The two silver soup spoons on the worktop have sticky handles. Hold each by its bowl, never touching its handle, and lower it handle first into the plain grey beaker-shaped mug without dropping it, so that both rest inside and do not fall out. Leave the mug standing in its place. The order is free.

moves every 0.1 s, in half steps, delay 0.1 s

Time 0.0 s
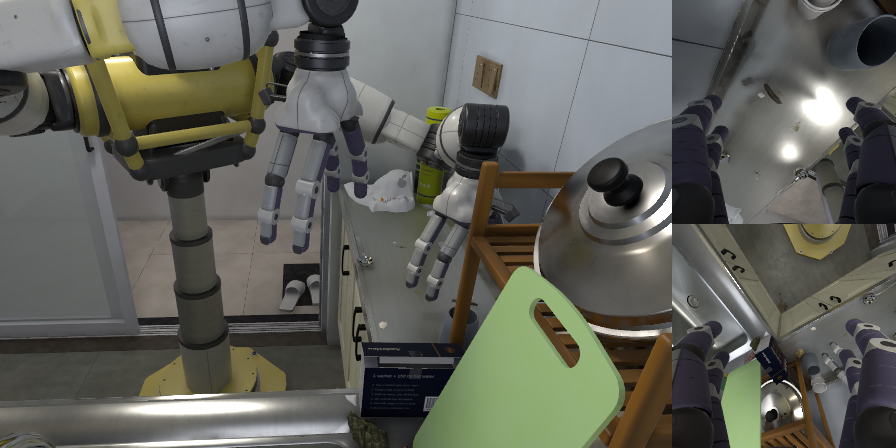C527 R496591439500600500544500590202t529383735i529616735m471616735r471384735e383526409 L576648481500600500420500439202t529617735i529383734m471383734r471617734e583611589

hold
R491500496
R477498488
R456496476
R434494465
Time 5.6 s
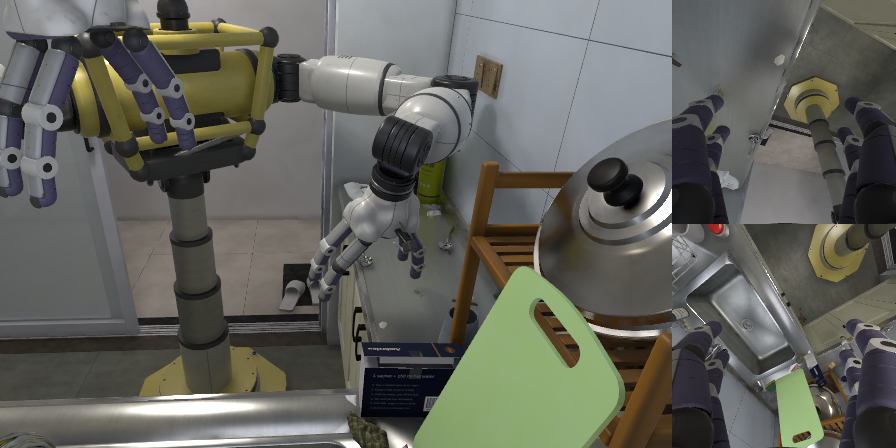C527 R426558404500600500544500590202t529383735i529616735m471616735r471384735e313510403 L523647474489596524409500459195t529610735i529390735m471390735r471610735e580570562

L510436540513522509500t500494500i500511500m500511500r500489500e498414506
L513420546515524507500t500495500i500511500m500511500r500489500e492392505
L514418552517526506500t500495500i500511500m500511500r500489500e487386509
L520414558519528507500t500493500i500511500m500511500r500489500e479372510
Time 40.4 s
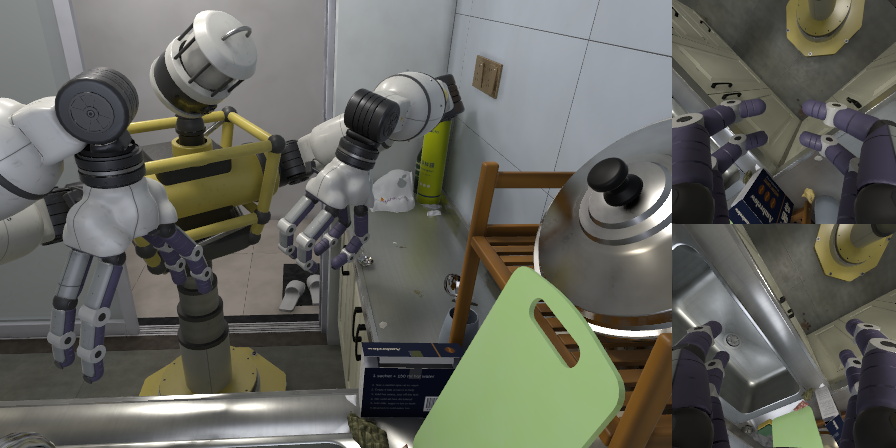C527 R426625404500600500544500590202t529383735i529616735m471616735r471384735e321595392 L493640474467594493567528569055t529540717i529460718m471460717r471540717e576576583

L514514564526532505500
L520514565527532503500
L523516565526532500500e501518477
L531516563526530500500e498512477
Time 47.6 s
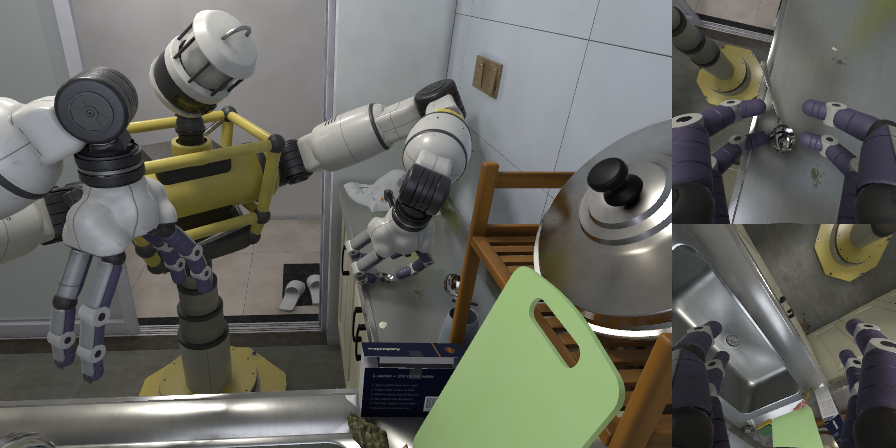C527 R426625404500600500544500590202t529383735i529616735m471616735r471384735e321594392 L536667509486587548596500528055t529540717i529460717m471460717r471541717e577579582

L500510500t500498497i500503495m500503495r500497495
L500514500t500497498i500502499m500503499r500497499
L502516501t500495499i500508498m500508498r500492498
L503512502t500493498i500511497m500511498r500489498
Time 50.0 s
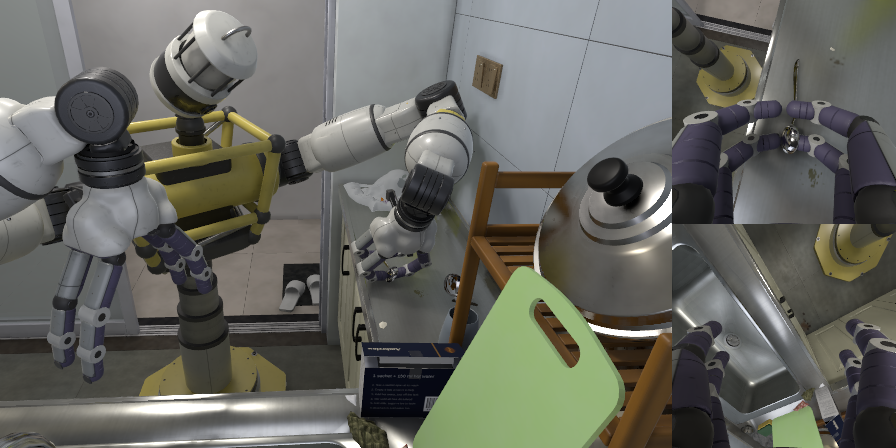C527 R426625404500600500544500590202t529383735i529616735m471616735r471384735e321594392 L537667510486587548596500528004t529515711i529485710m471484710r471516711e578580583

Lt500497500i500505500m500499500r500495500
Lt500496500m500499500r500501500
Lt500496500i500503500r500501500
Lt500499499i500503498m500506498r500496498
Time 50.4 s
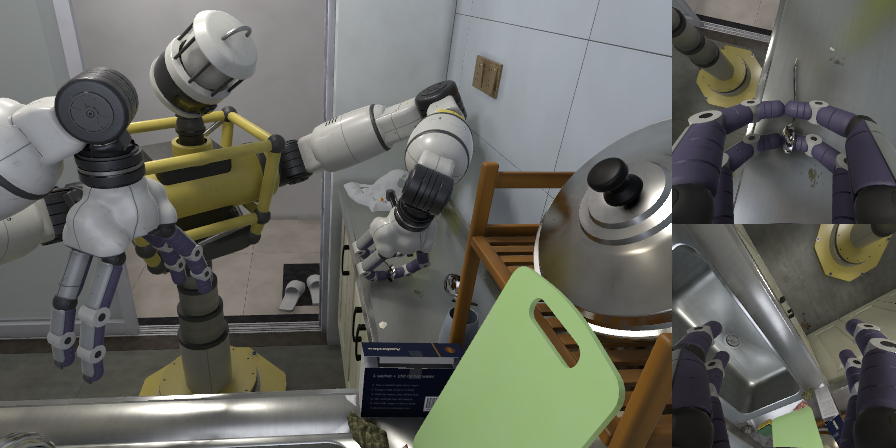C527 R426625404500600500544500590202t529383735i529616735m471616735r471384735e321594392 L537667510486587548596500528000t529512711i529489711m471484711r471514711e578580583

Li500503498
hold
Lt500499499
L500498500
L501484498
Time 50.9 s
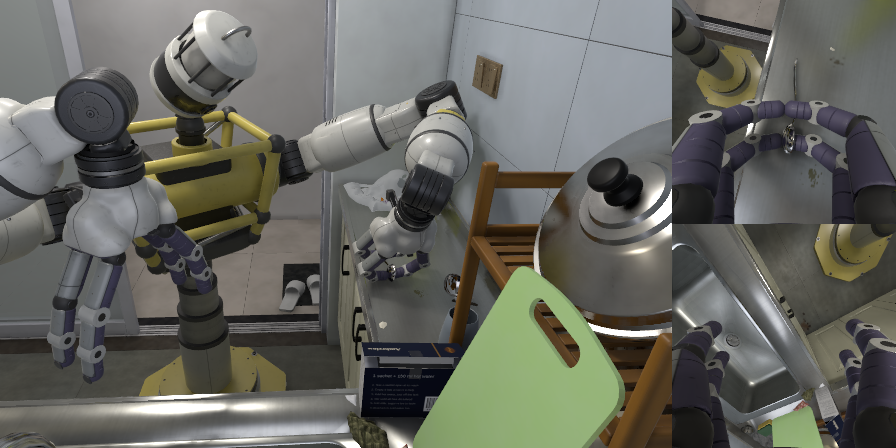C527 R426625404500600500544500590202t529383735i529616735m471616735r471384735e321594392 L537667510486587548596500528000t529512710i529489710m471486711r471512710e578580583

L502468497e490482501
L502452494e486474500
L500440493e484474499
L501428491501502498500e482472495
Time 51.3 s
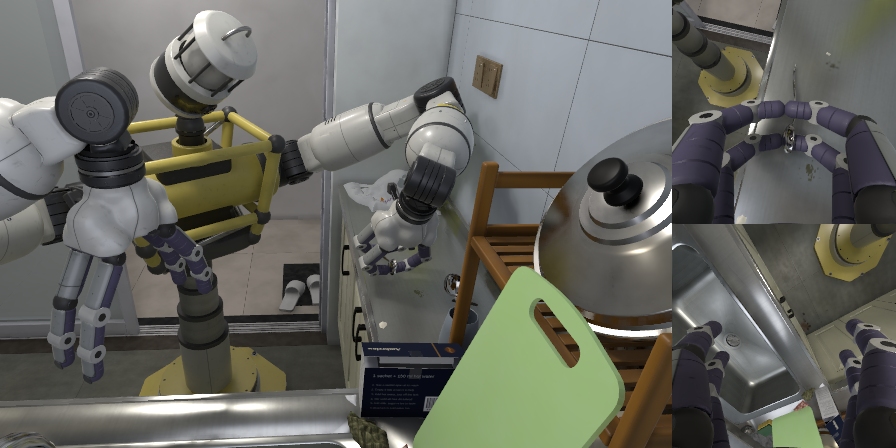C527 R426625404500600500544500590202t529383735i529616735m471616735r471384735e321594392 L538661509486587548596500529000t529512710i529489710m471486711r471513710e576577583

L501420487e476468489
L500414478502502497500e471466482
L501412472e464462475
L500412467502500497500e440436471
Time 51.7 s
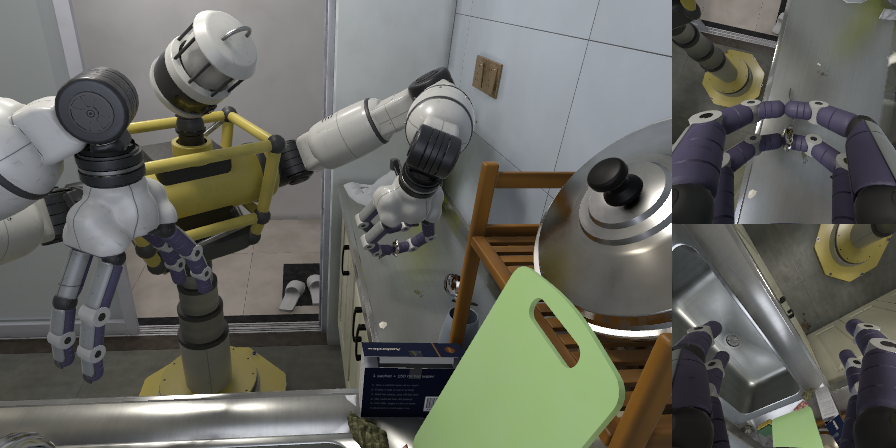C527 R426625404500600500544500590202t529383735i529616735m471616735r471384735e322594392 L538644506487587548596499528000t529512710i529489710m471486711r471513711e572570582

L500414462502502494500e415412469
L499418454497502491500e405408467
L498426444491502487500e413428465
L501440436487504482500e429452466
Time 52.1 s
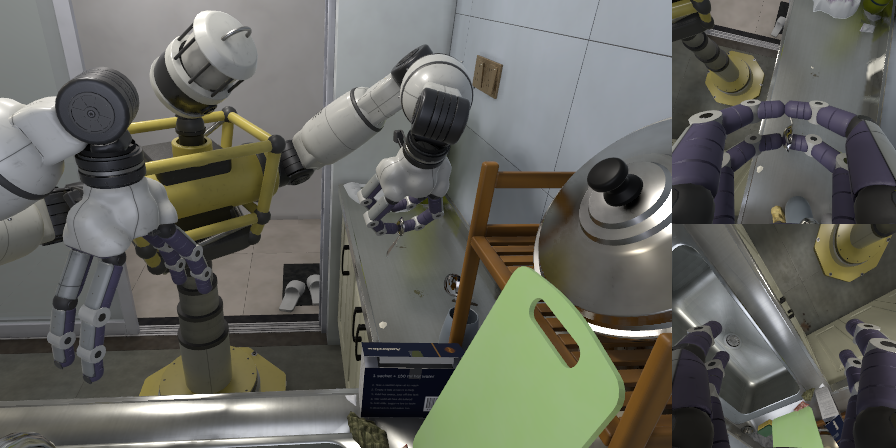C527 R426625404500600500544500590202t529383735i529616735m471616735r471384735e322594392 L538626498489587548596497528000t529512710i529489710m471486711r471513711e557555575

L499450428484506480500e442466468
L498456425481506478500e447470471
L498460422476506478500e450474478
L499466421476508478500e454478480
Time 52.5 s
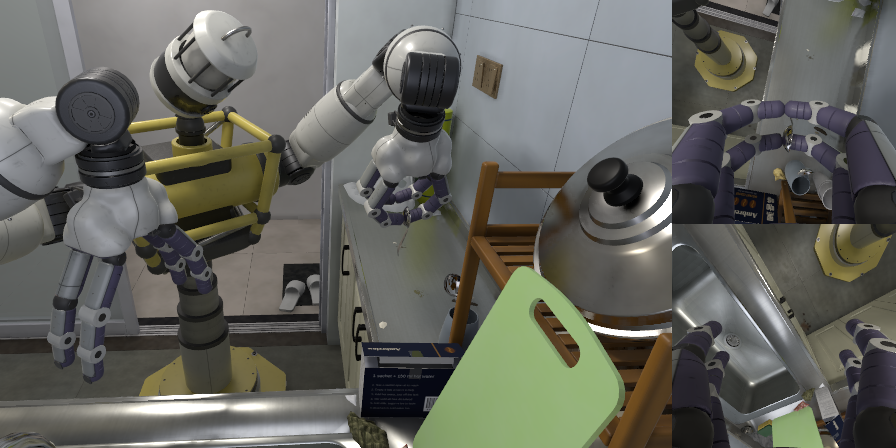C527 R426625404500600500544500590202t529383735i529616735m471616735r471384735e322594392 L539614483501592539596488526000t529512710i529489710m471486711r471513711e544547568

L501470420476508478500e457480482
L504468419475508477500e459478486
L505472425475510479500e464482489
L513480428477510480500e472486492
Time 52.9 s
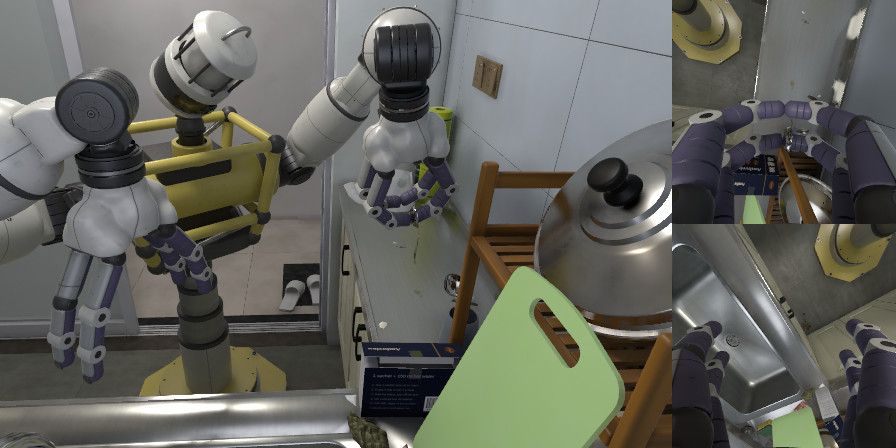C527 R426625404500600500544500590202t529383735i529616735m471616735r471384735e322594392 L540607465517596524595477524000t529512710i529489710m471486711r471513711e534543562

L520488432479508482500e482492495
L526494441481508485500e489496498
L531500451483508486500
L536508459486506489500
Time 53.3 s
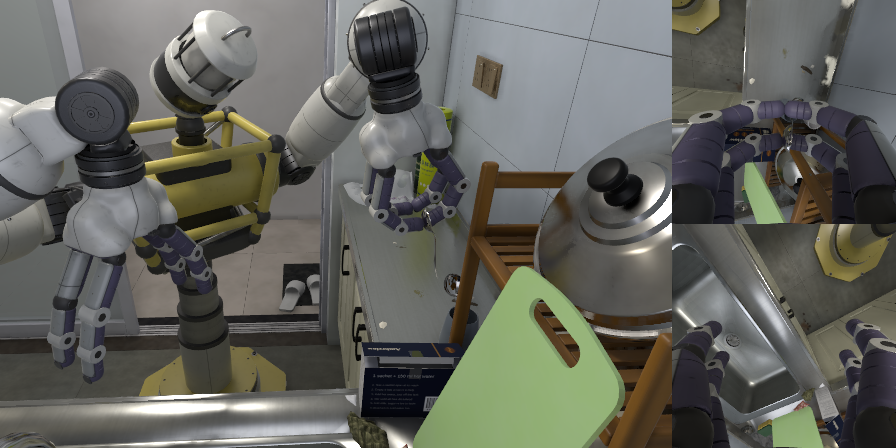C527 R426625404500600500544500590202t529383735i529616735m471616735r471384735e322594392 L544603451529595510593470521000t529512710i529489710m471486711r471513711e529542558

L534510465489506491500
L529510469490506494500e507502504
L525508476490504494500
L516504486
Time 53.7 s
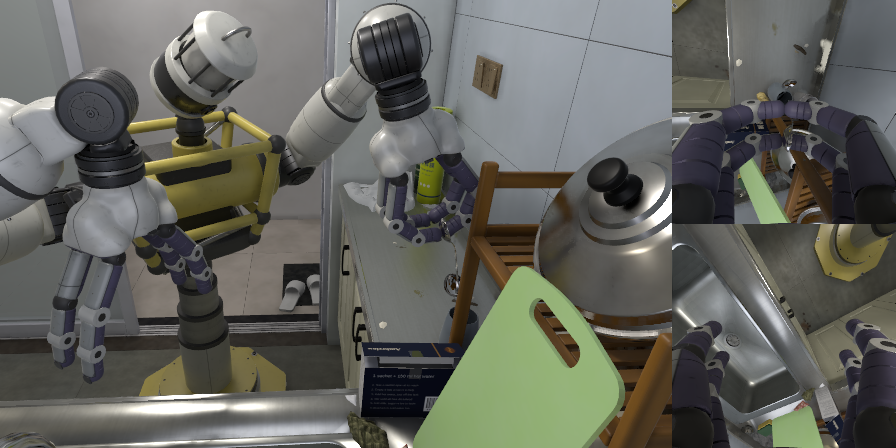C527 R426625404500600500544500590202t529383735i529616735m471616735r471384735e321595392 L551605443535594502592465520000t529512710i529489710m471486711r471513711e530543557

hold
hold
hold
hold
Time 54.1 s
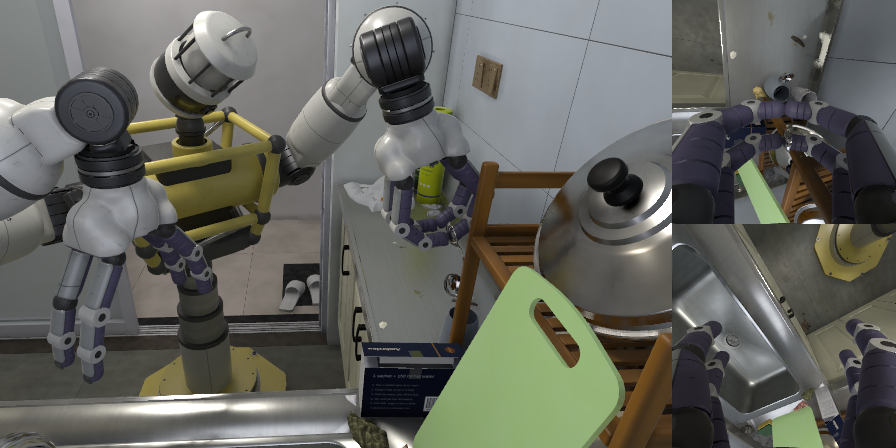C527 R426625404500600500544500590202t529383735i529616735m471616735r471384735e321595392 L553605441537593499591464520000t529512710i529489710m471486711r471513711e530543558

hold
hold
hold
hold
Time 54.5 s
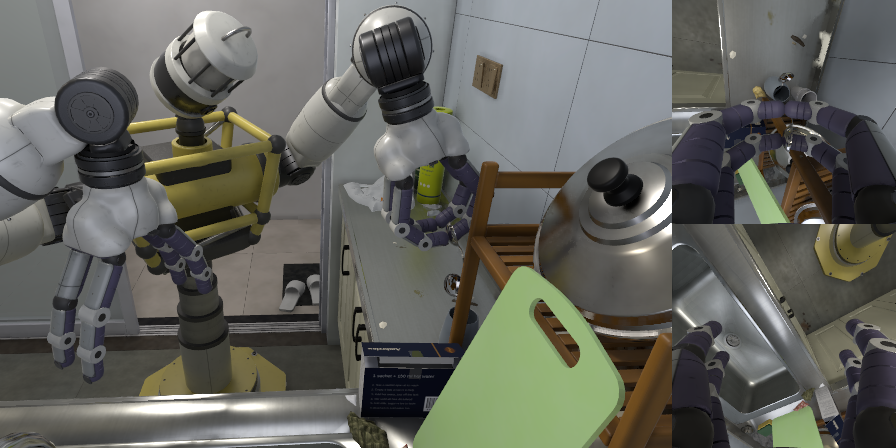C527 R426625404500600500544500590202t529383735i529616735m471616735r471384735e322595392 L554605441537593499591464520000t529512710i529489710m471486711r471513711e530543558

hold
hold
hold
hold
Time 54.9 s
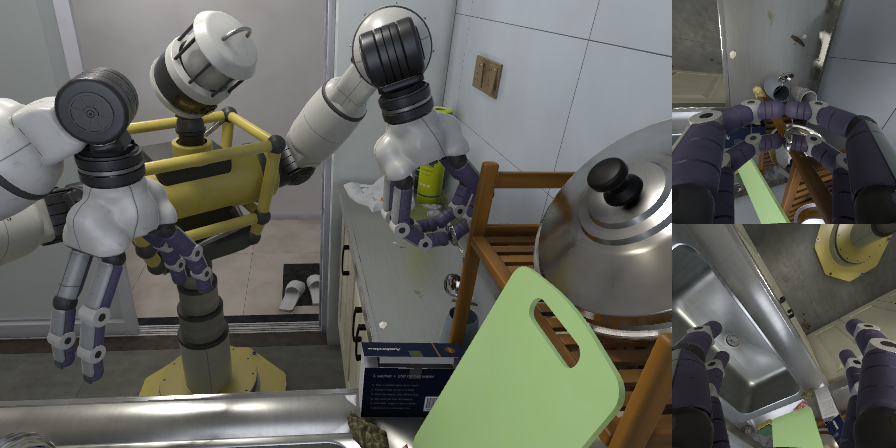C527 R426625404500600500544500590202t529383735i529616735m471616735r471384735e322595392 L554605441537593499591464520000t529512710i529489710m471486711r471513711e530543558

hold
hold
L499506497497496501500
L500516493493490503500
L502530489492486502500
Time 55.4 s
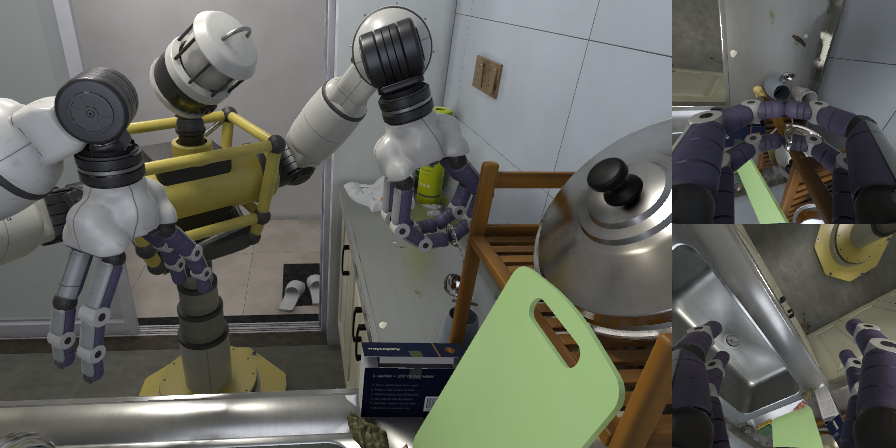C527 R426625404500600500544500590202t529383735i529616735m471616735r471384735e322595392 L553606440536593499591465523000t529512710i529489710m471486711r471513711e531543558

L502540489492486502500
L502548494496492500500e508504503
L503554499499498497500e505500503
L503556502502500494500
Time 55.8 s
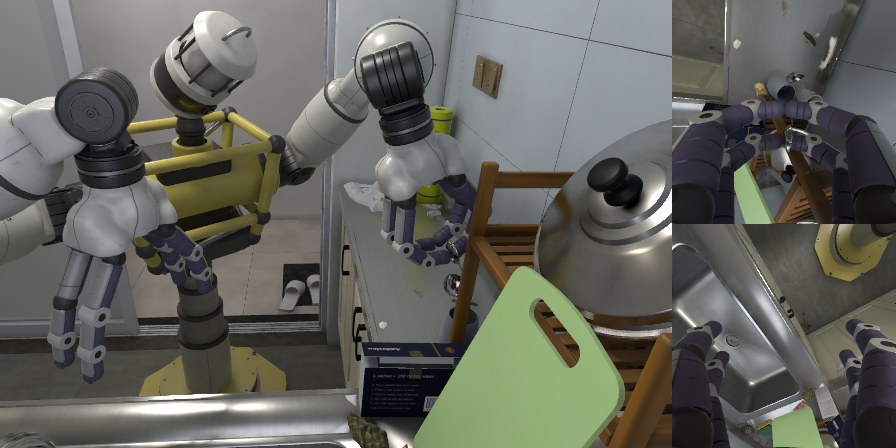C527 R426625404500600500544500590202t529383735i529616735m471616735r471384735e321595392 L554615439536593498589466532000t529512710i529489710m471486711r471513711e533545558

L503554502503500492500
L503554502503500492500e516518494
L504550500503502492500e524524492
L503548502503502492500e518520490
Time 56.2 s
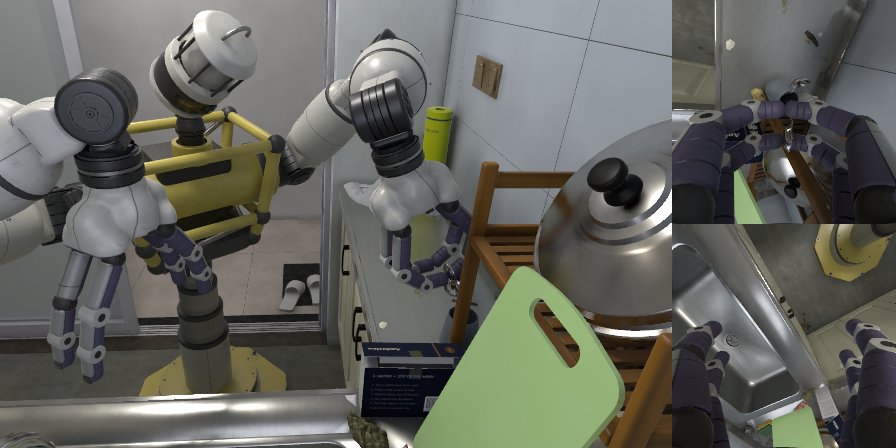C527 R426625404500600500544500590202t529383735i529616735m471616735r471384735e321595392 L555627439542591499586460531000t529512710i529489710m471486711r471513711e534547557

L502546501503500492500
L500542500504500491500
L498538499504500491500
L496534500504500491500
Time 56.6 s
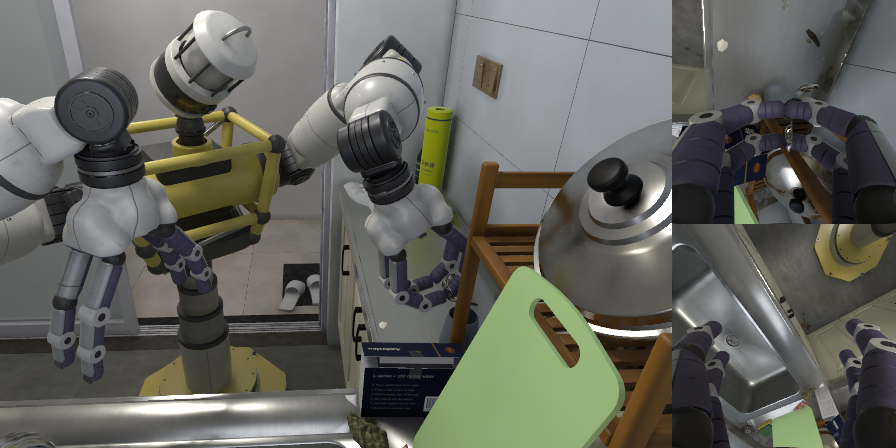C527 R426625404500600500544500590202t529383735i529616735m471616735r471384735e321594392 L556636439548588501584454529000t529512710i529489710m471486711r471513711e536550554

L496530500502500489500e495510482
L498528499502500489500e502516482
L498526499503500492500e506518483
L498516499e505512489
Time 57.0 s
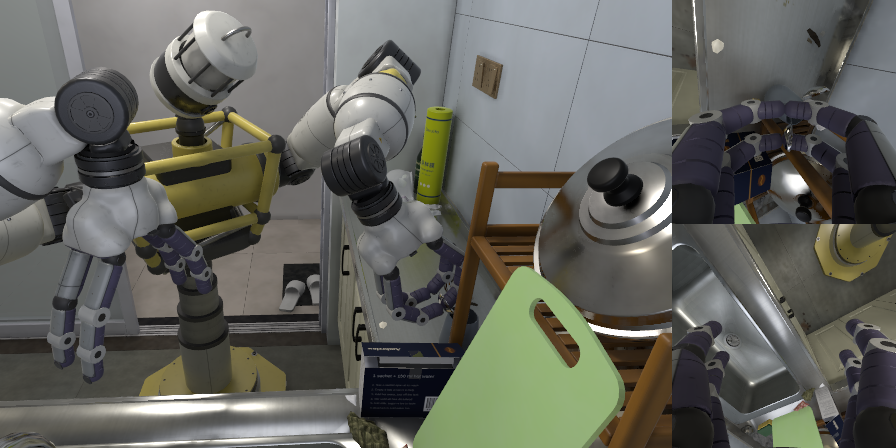C527 R426625404500600500544500590202t529383735i529616735m471616735r471384735e321595392 L556643439555584503580447529000t529512710i529489710m471486711r471513711e535552550

L497504501501500498500e500504496
hold
hold
hold
Lt500503499i500498499m500499499r500501499
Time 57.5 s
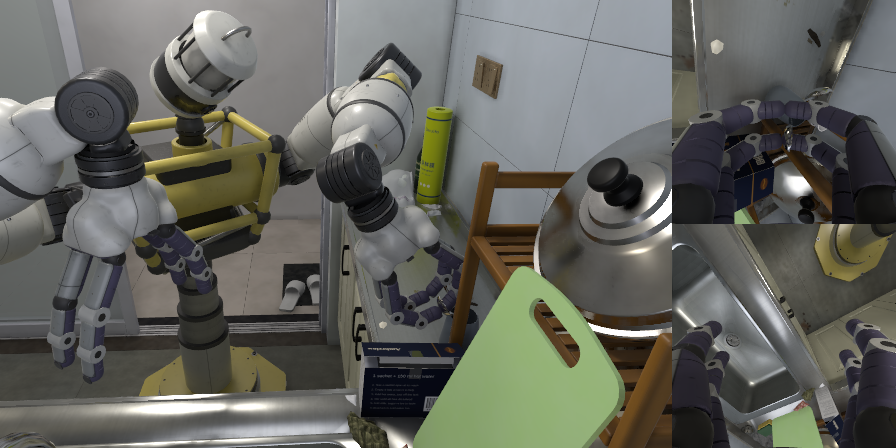C527 R426625404500600500544500590202t529383735i529616735m471616735r471384735e321594392 L555644439556583504579446528000t529512710i529489710m471486711r471513711e536554549

Lt500511501i500489500m500492500r500509500
Lt500515503i500484501m500487500r500514500
Lt500512500i500485501m500487500r500514500
Lt500506499m500492500
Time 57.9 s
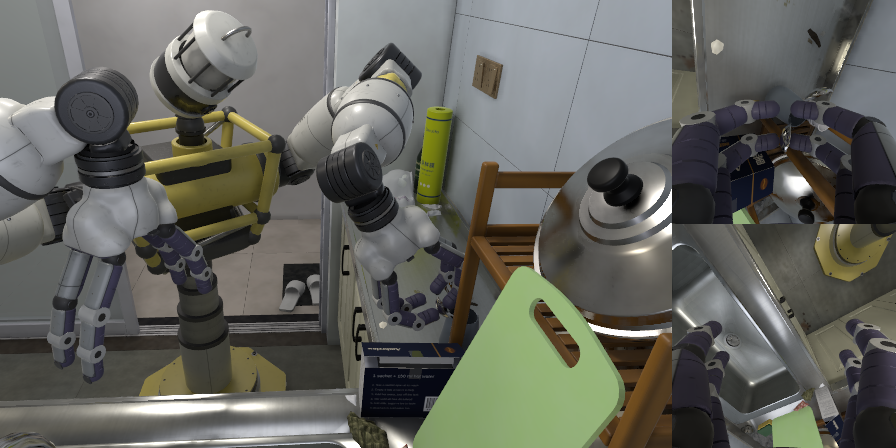C527 R426625404500600500544500590202t529383735i529616735m471616735r471384735e321595392 L555644439556583504579446528020t529524712i529478710m471478710r471522710e536554549

hold
Lr500501500
hold
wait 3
L494486498t500510503i500488506m500488506r500511506
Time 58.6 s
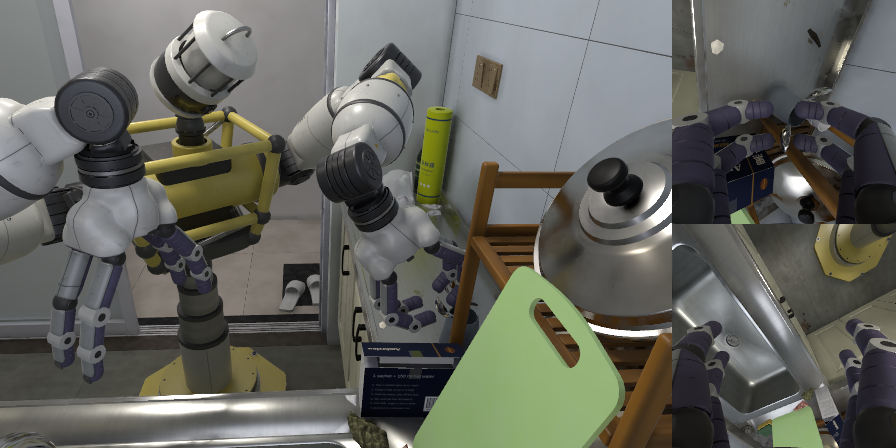C527 R426625404500600500544500590202t529383735i529616735m471616735r471384735e321595392 L555644439556583504579446528030t529528710i529472711m471472710r471528710e536554549

L487472499t500513510i500485512m500485512r500515512
L479456499t500514512r500513511
L477448499t500510510e477482502
L473442497t500503504e475480503
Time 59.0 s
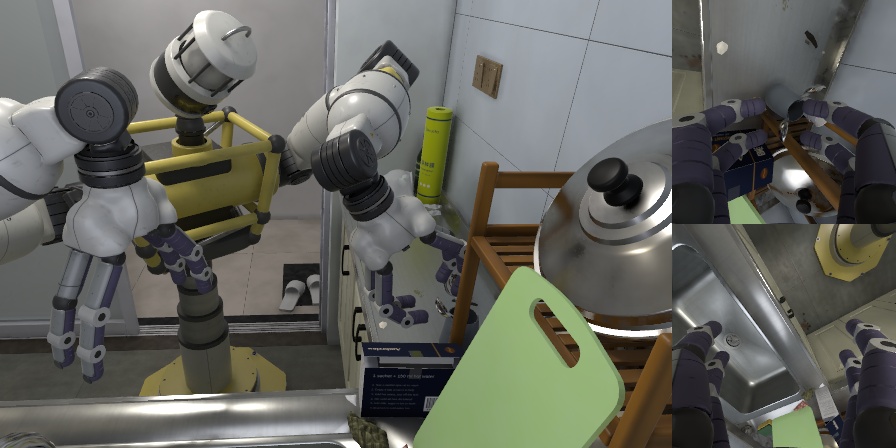C527 R426625404500600500544500590202t529383735i529616735m471616735r471384735e321594392 L552637439556583504579446528058t529542721i529458722m471458722r471542722e534552549

L472442499e475480503
L475440498501500503500t500499499e479484503
L475436498498500506500e482484505
L472428499496500509500t500500499e486484510
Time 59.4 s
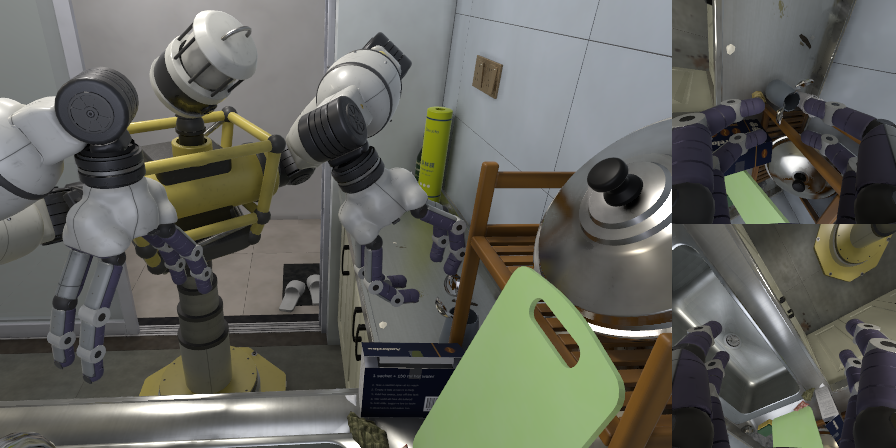C527 R426625404500600500544500590202t529383735i529616735m471616735r471384735e321594392 L546624439554584503580447528060t529543723i529457723m471457722r471543722e529548550

L472422499495500511500e488484511
L475424498496500514500e492488509
L481432497495500516500e494490506
L484448499497498512500
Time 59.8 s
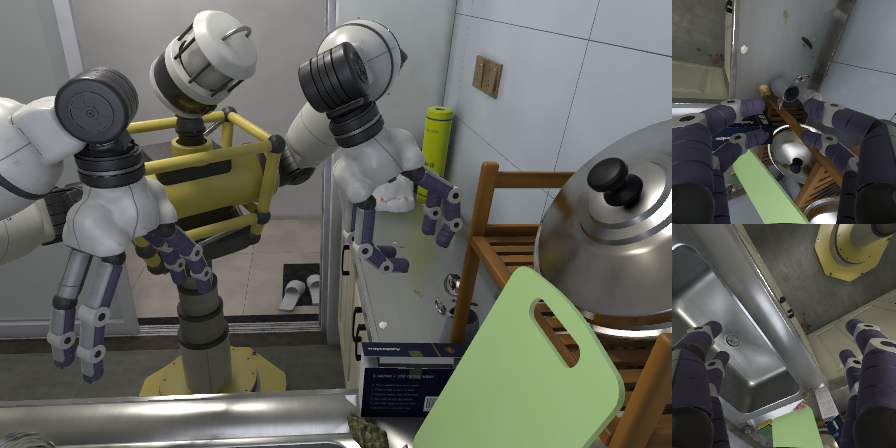C527 R426625404500600500544500590202t529383735i529616735m471616735r471384735e322594392 L540608438546589500585456530060t529543723i529457723m471457722r471543722e527545552

L488464500497498508500
L494484498
hold
hold
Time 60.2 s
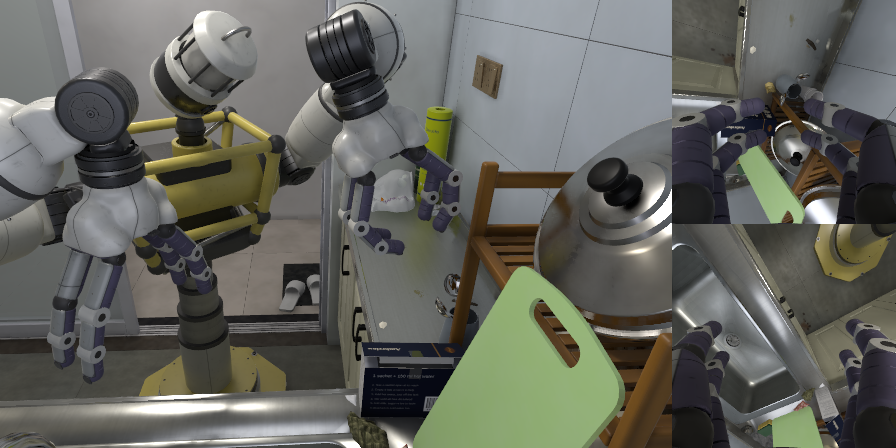C527 R426625404500600500544500590202t529383735i529616735m471616735r471384735e321595392 L538602438541591499587461531060t529543723i529457723m471457722r471543722e526544553

hold
hold
hold
hold
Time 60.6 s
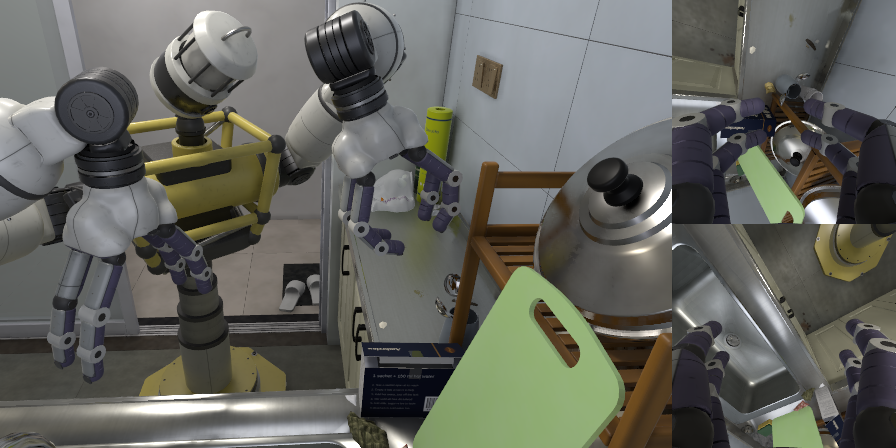C527 R426625404500600500544500590202t529383735i529616735m471616735r471384735e321595392 L538602438542591499587461531060t529543723i529457723m471457722r471543722e526544553

hold
hold
hold
hold
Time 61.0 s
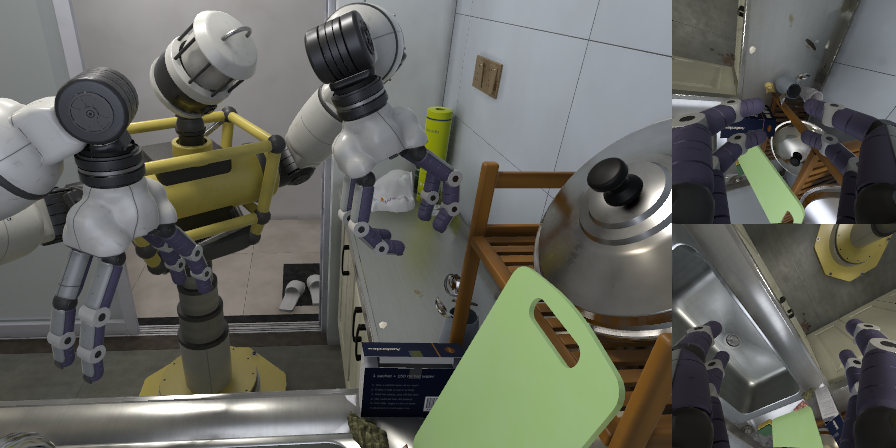C527 R426625404500600500544500590202t529383735i529616735m471616735r471384735e321595392 L538602438542591499586461531060t529543723i529457723m471457722r471543722e526544553

done
